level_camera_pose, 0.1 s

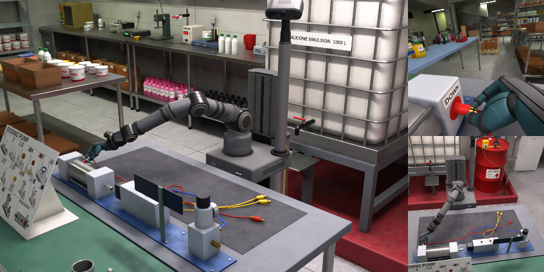R -512 758 1791, -58 65 -50, -64 1 76, 0, tips 11 32 103, 13 52 105, 5 38 53. Base. Camera 1696, -1 34 94, 100 2 0
R372689698442565450436501576000t500500500i500500500m500500500 B500500500

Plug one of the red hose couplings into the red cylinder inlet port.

R371689696443564449434501575000t505525487i507468483
